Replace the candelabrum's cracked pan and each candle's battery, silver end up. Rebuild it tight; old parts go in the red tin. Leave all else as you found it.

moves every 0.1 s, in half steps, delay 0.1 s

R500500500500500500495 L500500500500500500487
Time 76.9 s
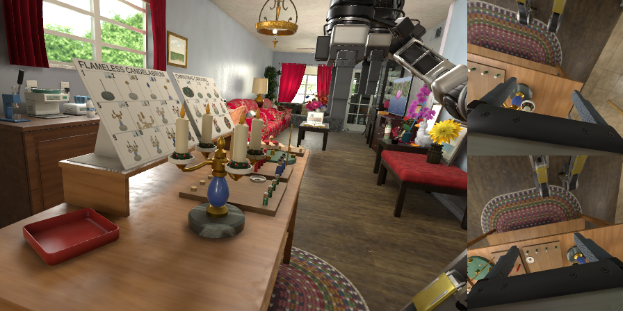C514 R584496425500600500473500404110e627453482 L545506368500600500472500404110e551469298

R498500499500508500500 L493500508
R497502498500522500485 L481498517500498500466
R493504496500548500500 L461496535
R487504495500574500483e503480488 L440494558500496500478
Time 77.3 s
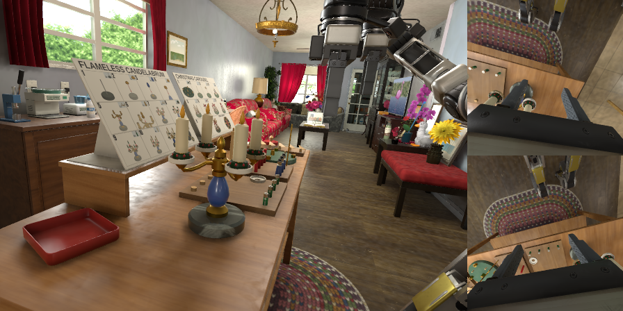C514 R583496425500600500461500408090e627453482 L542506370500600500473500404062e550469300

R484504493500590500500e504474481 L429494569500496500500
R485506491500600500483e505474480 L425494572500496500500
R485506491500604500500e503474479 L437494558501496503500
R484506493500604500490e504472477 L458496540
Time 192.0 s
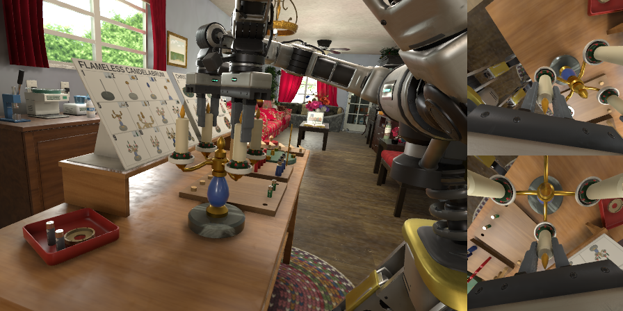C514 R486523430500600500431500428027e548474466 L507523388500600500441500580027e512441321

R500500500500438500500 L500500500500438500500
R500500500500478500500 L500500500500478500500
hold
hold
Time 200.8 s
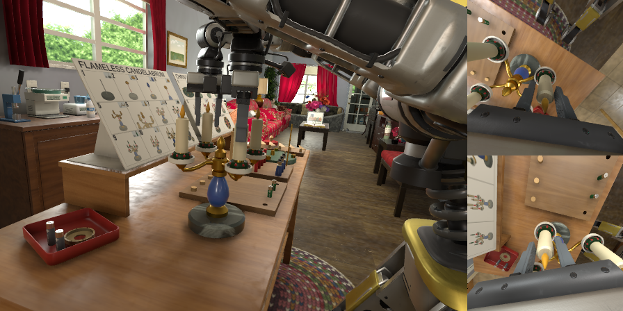C514 R486523430500600500599500515038e551460460 L507523388500600500497500400038e494470316

R500500500500602500500e505478484 L500500500500602500500
R500500500499564502500 L500500500500562500500
L500500500500522500500
R502500501498502499500
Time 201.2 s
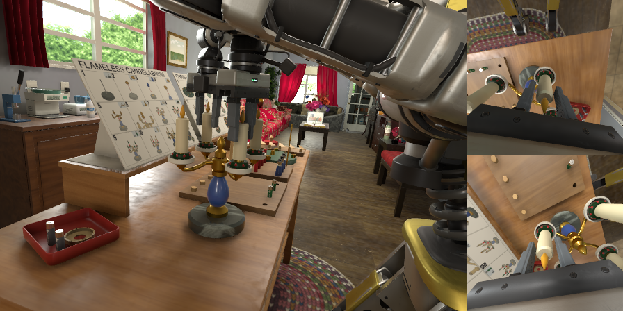C514 R486523430499600501585501448038e551456458 L507523387501600500434501425038e493473317

R500500500498500499462 L500500500500500500462
R500500500500500500500
hold
L500500500
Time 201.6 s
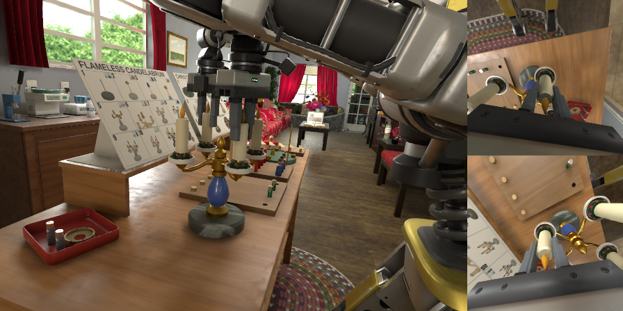C514 R486523430500600500585500447027e552456458 L507523388500600500433500426027e493473317

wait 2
R500500500500454500500 L500500500500452500500
R501500498500406500500 L500500500500406500500
R501500498500392500500 L500500500500392500500e508476498
R501500498500392500500 L500500500500392500500
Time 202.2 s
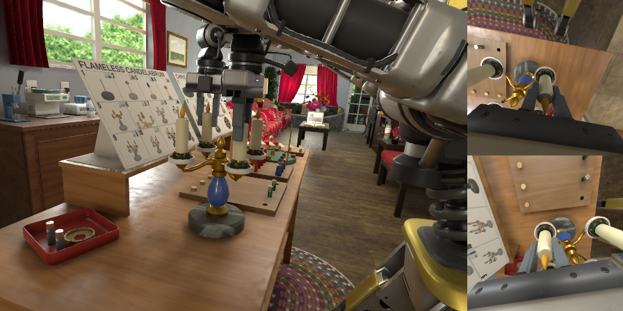C514 R486523430500600500599500490027e551458459 L507523388500600500473500404027e493472317

R501500498502392501500 L500500500500392500500
R501500498500392500500 L500500500500392500500e510476499
R501500498500390500500 L500500500500392500500
R501500498502390501500 L500500500500392500500
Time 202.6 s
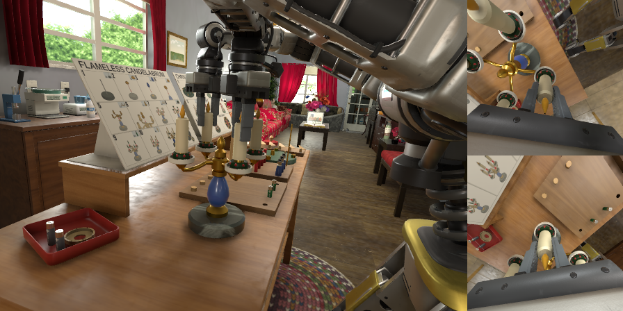C514 R486523430500600500581500558027e550462462 L507523388500600500543500410027e495466316

R501500498500392500500e499510506 L500500500500390500500
R501500498500392500500 L500500500500390500500
R501500498500390500500 L500500500500392500500e513472501
R500500500500390500500 L500500500501392498500
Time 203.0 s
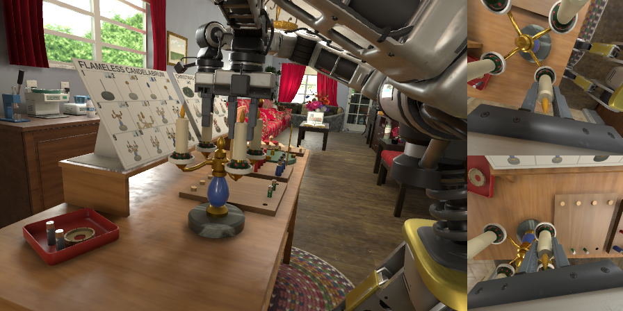C514 R486523430500600500501500600027e550466463 L507523388500600500598500482027e497462316

R500500500500392500500 L500500500501392498500
R500500500500392500500 L500500500501392498500e517472503
R500500500500392500500 L502500501501390498500
R500500500500392500500 L500500500501390498500
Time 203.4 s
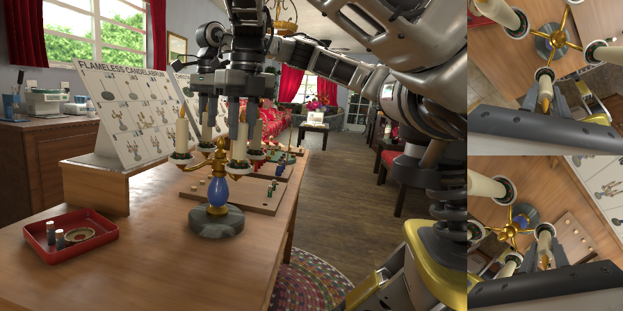C514 R486523430500600500427500568027e549469464 L507523388500600500580500560027e500455317

R500500500500390500500e501504503 L500500500501392498500
R500500500500390500500 L500500500500392500500
R500500500500392500500 L500500500501392498500e524468507
R500500500500392500500 L500500500501392498500
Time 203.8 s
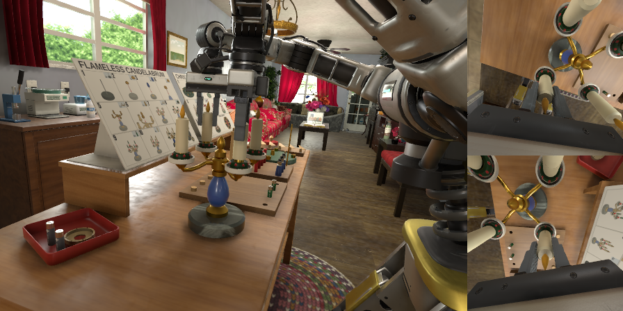C514 R486523430500600501400500502027e549471465 L507523388500600500520500598027e505449318

R500500500500390500500 L500500500500390500500
R500500500500390500500 L500500500500390500500
R500500500500392500500 L500500500500392500500
R500500500500400500511 L500500500500400500511
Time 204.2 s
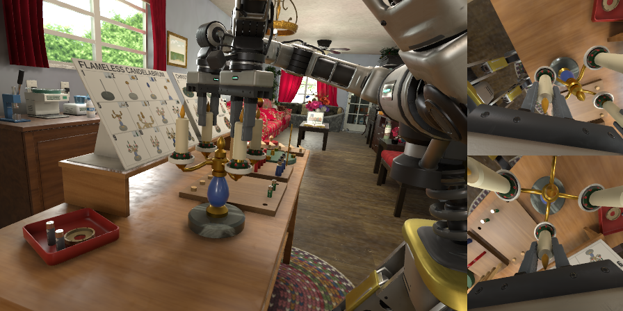C514 R486523430500600500439500421027e548474466 L507522388500600500432500574027e511442320

R500500500500438500500 L500500500500438500500
R500502500500478500500 L500500500500478500500
hold
R500500500500508500500 L500500500500508500500
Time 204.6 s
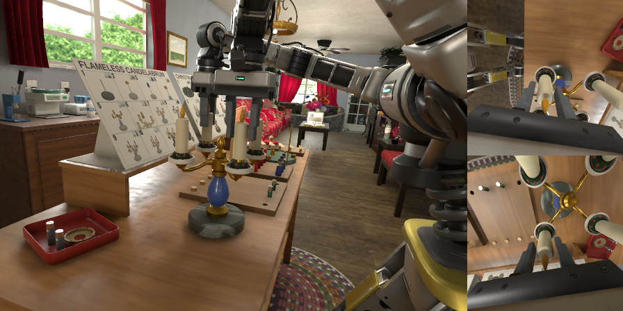C514 R486523430500600500474500404038e548476466 L507523388500600500410500543038e515438322

R500500500500546500500 L500500500500548500500
R500500500500588500500e502486497 L500500500500588500500
R500500500500606500500 L500502500500606500500
R500498500500608500500 L500500500500608500500e473528486
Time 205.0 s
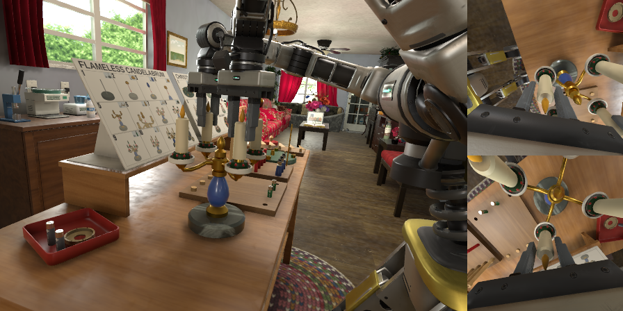C514 R486523430500600500434500425038e548474466 L507523388500600500437500578038e511442320

R500500500500608500500 L500500500500608500500
R500500500499610502500 L500500500500608500500
R500500500499610502500 L500500500500608500500
R500500500500608500500 L500500500502610501500e481528493
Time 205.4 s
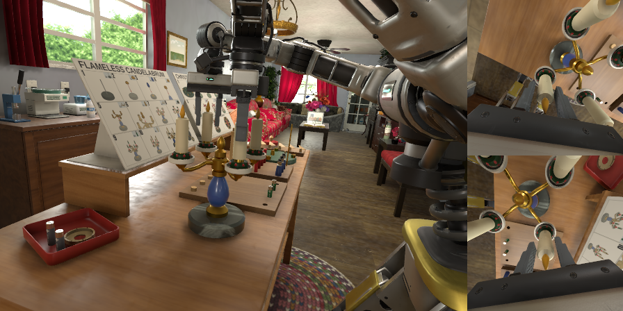C514 R486523430499600500400499498038e549472466 L507522388500600500515500599038e505448318

R500500500498608499500e501484494 L500500500500610500500
R500500500500608500500 L500500500500608500500
R500500500500608500500 L500500500500608500500
R500500500500610500500 L500502500500608500500
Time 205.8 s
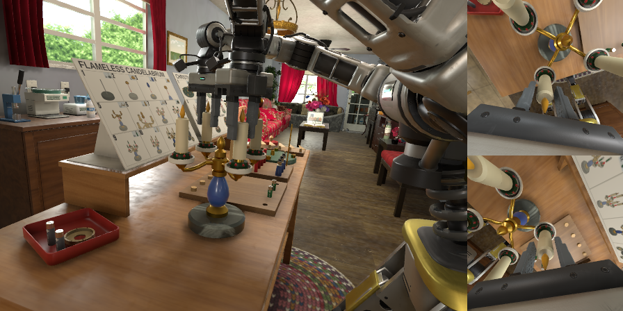C514 R486523430500600500431500572038e549469465 L507522388500600500584500555038e501455317

R500500500499610502500 L500502500500608500500e488522497
R500500500499608502500 L500500500500608500500
R500498500500608500500 L500500500500610500500
R500500500500608500500e502480489 L500500500500608500500
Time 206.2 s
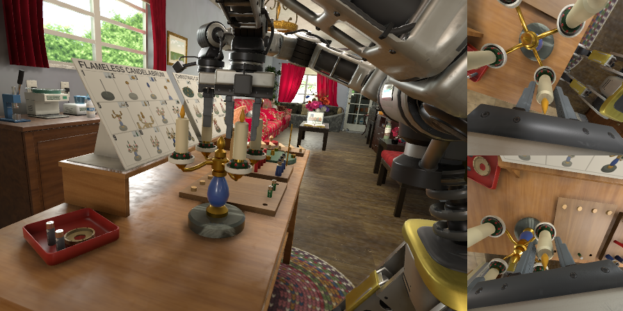C514 R486523430499600500507500600038e550467464 L507522388500600500597500475038e498461316

R500500500500610500500 L500500500500608500500
R501500498500610500500 L500500500500608500500e491520499
R498500499500608500500 L500500500500608500500
R500500500500608500500 L500500500500610500500
